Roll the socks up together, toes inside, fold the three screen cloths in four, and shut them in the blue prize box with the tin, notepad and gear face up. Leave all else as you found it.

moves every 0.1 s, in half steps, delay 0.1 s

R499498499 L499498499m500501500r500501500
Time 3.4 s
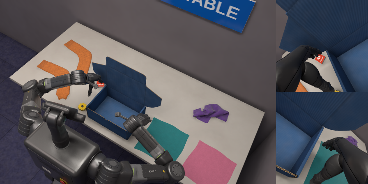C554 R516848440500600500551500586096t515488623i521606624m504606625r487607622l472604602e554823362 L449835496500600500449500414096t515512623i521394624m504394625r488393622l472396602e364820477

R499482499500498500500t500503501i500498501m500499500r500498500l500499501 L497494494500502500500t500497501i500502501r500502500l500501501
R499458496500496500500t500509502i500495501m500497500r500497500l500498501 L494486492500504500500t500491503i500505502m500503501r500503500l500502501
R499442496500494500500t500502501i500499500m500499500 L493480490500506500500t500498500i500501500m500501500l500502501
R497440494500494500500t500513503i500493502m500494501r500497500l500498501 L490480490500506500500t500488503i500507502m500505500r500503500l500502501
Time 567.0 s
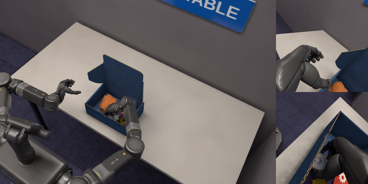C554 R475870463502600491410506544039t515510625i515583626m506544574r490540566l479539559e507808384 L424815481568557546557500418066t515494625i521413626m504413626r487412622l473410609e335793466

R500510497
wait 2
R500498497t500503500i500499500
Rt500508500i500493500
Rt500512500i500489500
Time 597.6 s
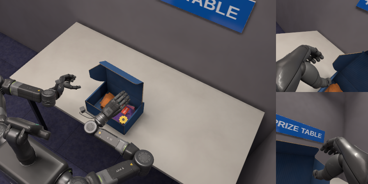C554 R490799453545534582555417504061t515510625i521585625m504587625r487587622l472589609e519811366 L424812489576550541548499412056t515487624i521418625m504416625r488415622l473413609e324793463

R525504472509496528500t500506500i500496500m500497500r500497500l500498500 L500492514503506497500t500502500i501500500m500501500r500502500l500501500
R527502473507496527500t500497500i500501500 L500492514501506496500i500499500
R527502476507496527500t500500499i500499500m499500500r500498500l500498500 L499492516503506494500t500502500i500499500l500501500
R528502477509496528500t500497500m500498500 L499492516503506494500
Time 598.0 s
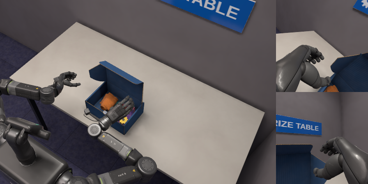C554 R495800448536537586571429502054t515514625i521582625m504584625r487584622l472586609e522814358 L424811492579548539544500410056t515488624i521418625m504418625r488417622l473415609e320793461

R530504479509496528500t500501500m500499500r500498500l500498500 L499492516503506494500t500497500i500502500m500501500r500501500l500502500
R530504479507498527500t500506500i500497500m500498500 L499490516503506494500t500492500i500504500m500502500
R531502480507498527500t500500499i500499500m500499500r500498500l500498500e514496460 L497492517503506494500t500499500i500501500m500501500r500502500l500502500
R534502480507496527500t500505500i500497500m500498500r500498500 L496490516503506494500t500494500i500503500m500502500r500502500
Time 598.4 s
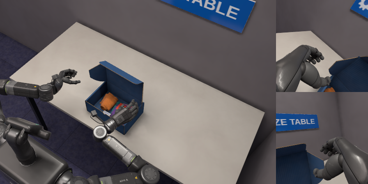C554 R500802444526539588583445500051t515516624i521581625m504582625r487582622l473584609e525815350 L424809496582544536540500408050t515484624i521420625m504419625r488418622l473417609e317793459

R535502482509496525500t500499500m500498500r500498500l500498500 L494490517503506494500t500501500i500501500m500502500r500503500l500502500
R534504480506496525500t500503500m500499500 L494490517503506494500r500502500
R534504483506496525500t500508499i500496499m500497499r500498500l500498500 L496490518503506494500t499500500i500501500m499500500r500502500l500502500
R535502484509496525500t499500500i500499500m500499500 L496490518503506494500t500501500m500502500
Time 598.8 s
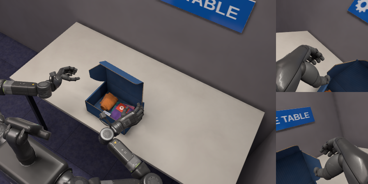C554 R507803441516539591592461500047t515517624i521578625m504580625r487580622l473581609e527814340 L423808500586540533536500407048t515484624i521421625m504421625r488421622l473419609e313793457

R535504487509498525500t500504500i500497500m500498500r500498500l500498500 L496492518503506494500t500499500m500501500r500502500l500502500
R534504489507498527500t500496500i500500501m500498500 L497492517501506493500t501493500i500504500m500502500
R528504491507496527500t500498500m500499500r500498500l500498500e507486462 L499492518501506493500t501500500i500501500m500500501r500502500l500502500
R527504493507496527500t500503500i500498500m500499500r500498500 L501492518503506494500t500495500i500503500m500502500
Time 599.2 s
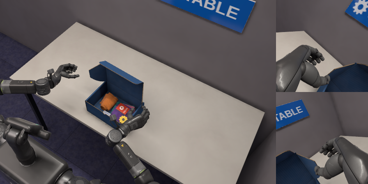C554 R514804439507536593598480501043t515519624i521576626m504578625r487578622l473579609e529813331 L423806504589535530532500405043t515481624i521424625m504422625r488423622l473421609e311793456

R523504497506496525500t500501500m500498500r500498500l500498500 L504494518503506494500t499500500m500502500r500502500l500502500
R518508501506496525500t500502500i500497499m500499500r500498500 L506496517503506494500t500497500
R513510510506498520500t501508499i500495499m500497500 L511500517501504496500t500501500m500502500
R507510518t500499500i500501500 L521502516
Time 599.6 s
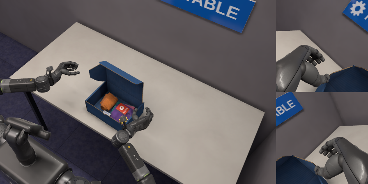C554 R518805439498532595600498503039t515521624i521573625m504576625r487575622l473577609e529812327 L424805508591531527528500404039t515479624i521426625m504424625r488425622l473423609e311794456

R501510530 L531508514e530500518
R499512541500500500500 L540512511
R496512547 L545514508
R496512547 L545514508500500500500
